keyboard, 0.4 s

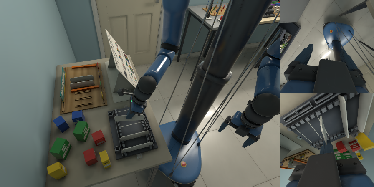R -37 662 423, -36 93 -9, 5 -8 -100, 2. L 416 609 296, 0 100 0, -76 0 65, 94. Base. Camera 762, 2 76 66, 100 -3 0

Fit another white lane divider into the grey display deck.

R> d7 f24 s1 i3 q11 j4 x2
